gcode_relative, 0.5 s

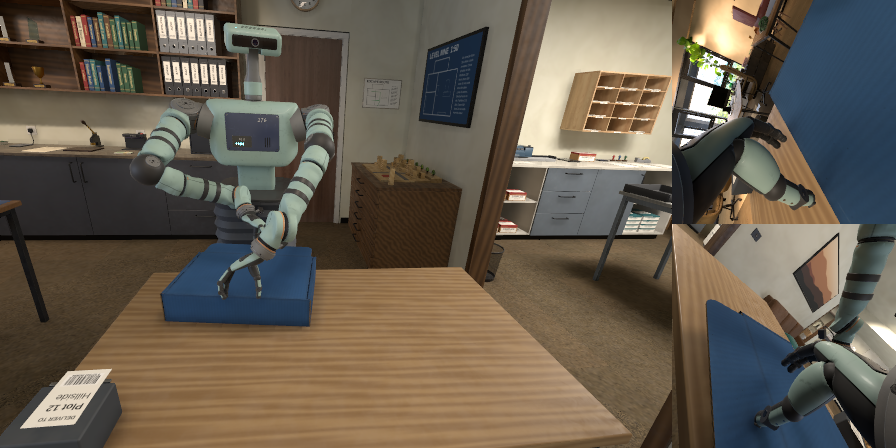R 305 40 113, 32 14 -94, 77 54 35, 66, tips 12 1 105, 18 80 105, 4 80 105. L 576 11 102, 30 -2 -95, 6 100 -1, 70, tips 13 2 104, 18 -80 105, 4 -81 105. Base. Camera 1305 133 566, -93 14 -35, 13 99 5

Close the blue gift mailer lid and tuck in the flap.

T1 G91 G1 X-12.3 Y1.9 Z-3.2 A-6.6 B2.9 C17.5 S69.5
T1 M100 (thumb) 0.1 -1.4 -0.6
T2 G91 G1 X5.5 Y-9.8 Z-1.7 A-0.1 B0.0 C-0.4 S70.4
